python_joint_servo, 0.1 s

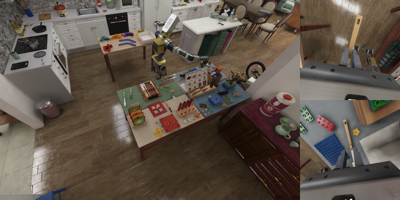R joints 84 75 -98 68 94 -77 10, 424 -556 121, 0 0 -100, -28 -96 0, 21. L joints 109 69 -94 123 103 -98 55, 350 271 283, 0 0 -100, 0 -100 0, 11. Torso joints 454. Base. Camera -1083 -1542 1407, 30 52 -80, 88 -47 3
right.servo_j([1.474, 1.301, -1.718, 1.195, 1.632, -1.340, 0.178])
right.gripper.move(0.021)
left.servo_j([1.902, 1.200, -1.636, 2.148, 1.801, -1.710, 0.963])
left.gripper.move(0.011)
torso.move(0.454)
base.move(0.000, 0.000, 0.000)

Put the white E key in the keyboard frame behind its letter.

right.servo_j([1.429, 1.287, -1.723, 1.176, 1.643, -1.292, 0.171])
left.gripper.move(0.000)
